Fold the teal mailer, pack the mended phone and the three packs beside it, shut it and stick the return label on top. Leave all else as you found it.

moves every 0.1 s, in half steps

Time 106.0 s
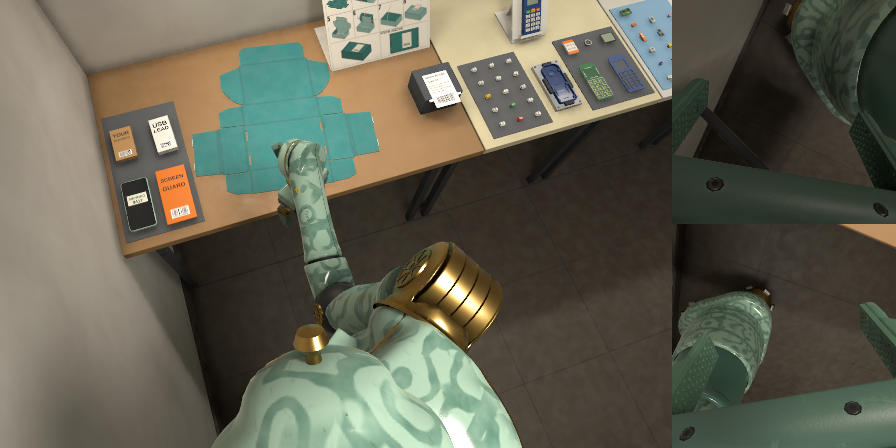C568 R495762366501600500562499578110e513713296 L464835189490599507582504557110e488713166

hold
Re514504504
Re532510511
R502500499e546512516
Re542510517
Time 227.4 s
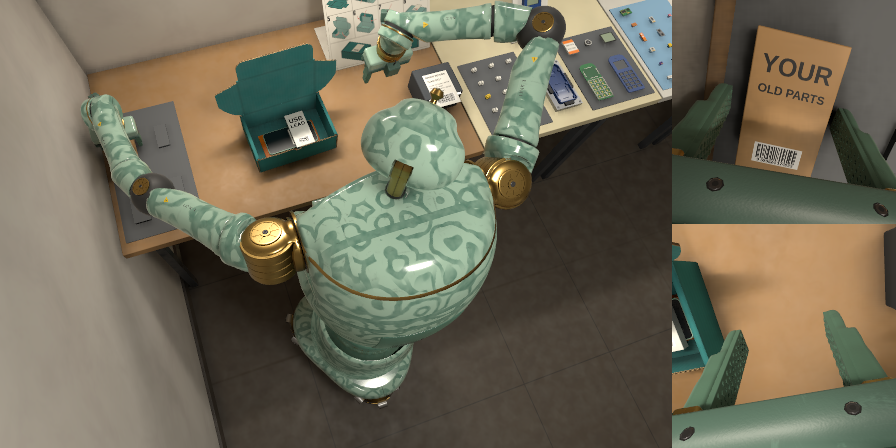C568 R538763459491598520592500539060e612690434 L363808426486598514593508535077e414742362

L500500500499498502473
hold
L500500500500500500500
hold
L500496500
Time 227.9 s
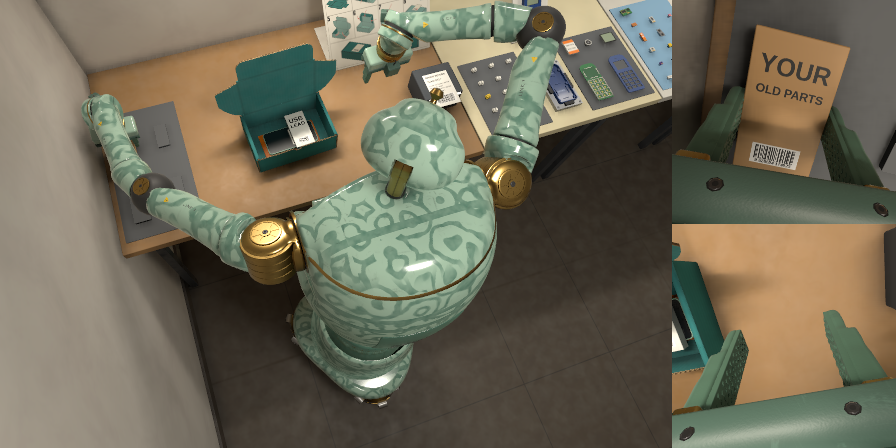C568 R538763459491598519592500539060e612690434 L363808426486598513593509535057e414742362

L500478500500500500492
L500456500
L499446498
L499450498
L502468499
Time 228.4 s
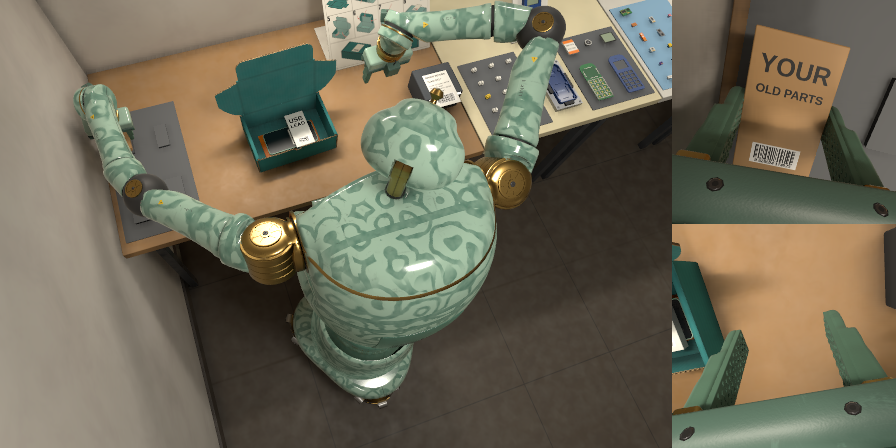C568 R538763459491598520592500539060e612690434 L363798426486598514593509535057e412739359

hold
hold
hold
L541488492502500499500
L583478484501500498500e468494424
L601476475501500496500e471486429
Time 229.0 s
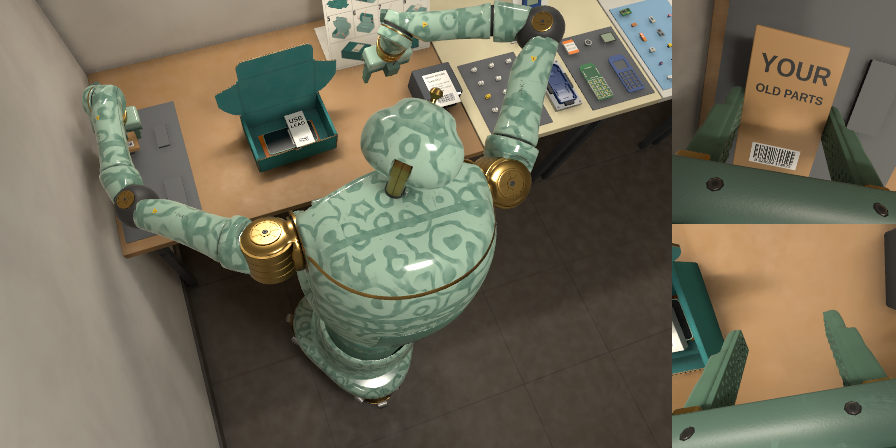C568 R538763460491598519592500539060e612690434 L369796426485598514593509536057e408738350

L603478476500500494500
L604478478500500492500
L604480478500500492500
L602478479500500494500
L602478479500500494500
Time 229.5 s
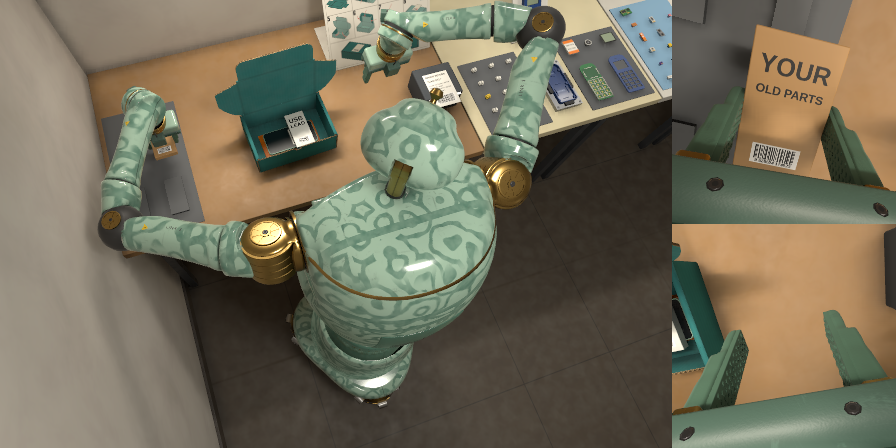C568 R538763460491598519592500539060e612690434 L400789419490598516593504536057e404735339

L601478481500500494500
L602480485
L601484498501500496500
L604490514
L601496527499498498500
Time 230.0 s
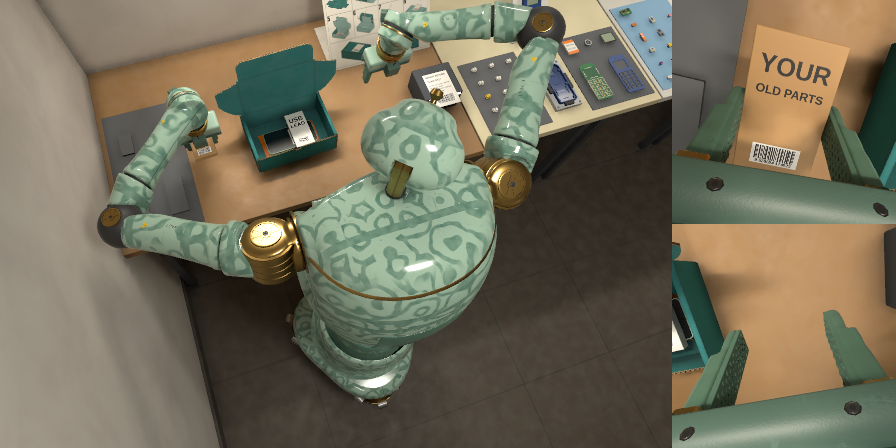C568 R538763459491598520592500539060e612690434 L427785418493598517593500536057e404734342

L598500536
L597502539
L595500539
L597500539
L595502539
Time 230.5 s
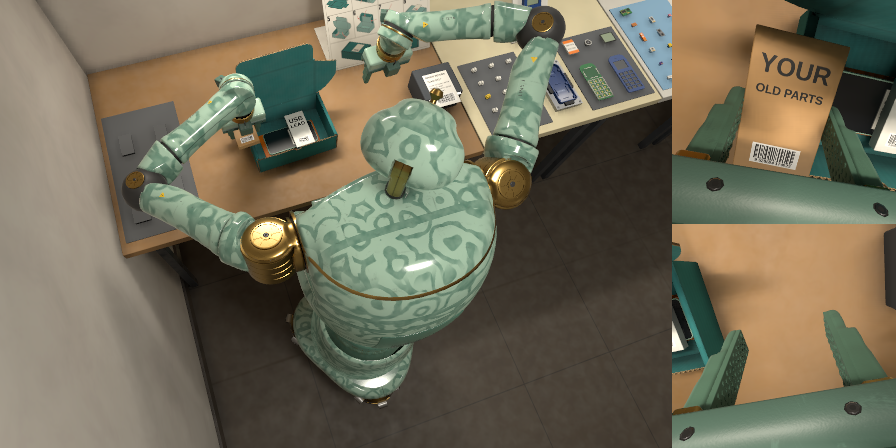C568 R538763459491598520592500539060e612690434 L451785428493598516593501537057e413736363

L588518537501498498500
L576538532
L549566519
L521584507
L504576501
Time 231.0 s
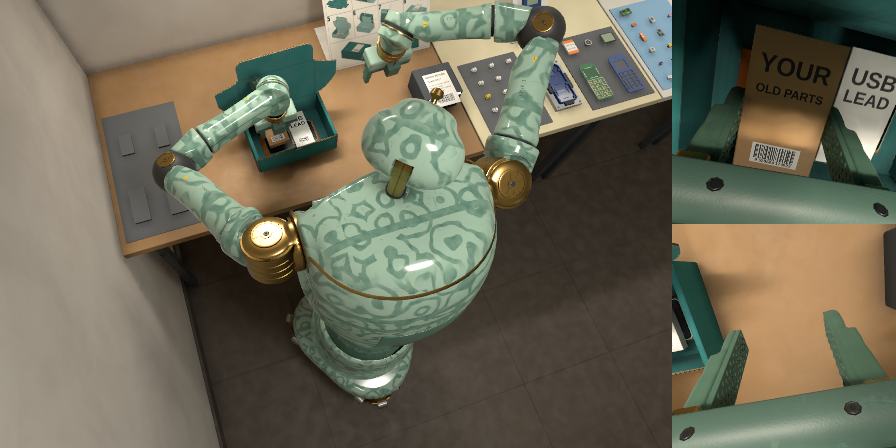C568 R539763460491598519592500539060e612690434 L470799436493599516592500538057e423744375

L499552498
L499524498
L499508498500500500512
hold
hold
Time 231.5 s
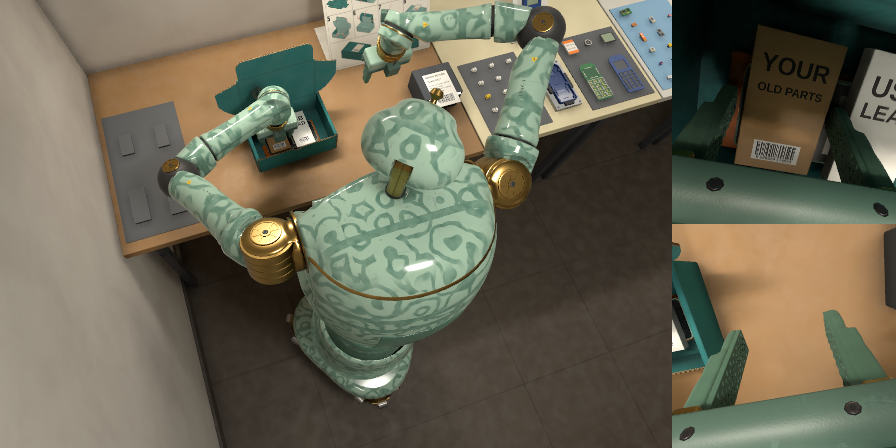C568 R538763460491598520592500539060e612690434 L470806436494598516592500538069e424748374

hold
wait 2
R492492500496516499500 L499454498
R482484503494532500496 L498410499501502502497
R478482502492536500500 L491396492499508502500
R480482502492538500500 L485404485497516503497
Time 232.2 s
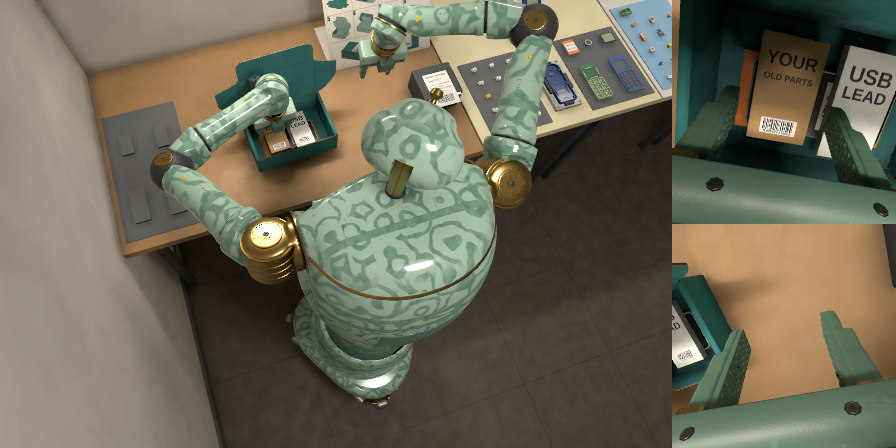C568 R535761460495599516598502521056e607689435 L469791435493598517593500536066e422739375

R480482504492538500500 L477426479497526503500
R478482504494536502496 L470444475495534506497
R478482502494536502500 L467456472495536506500
R480482502492536500500 L467460474495536506497
R478482504492536500500 L467462472495536506500
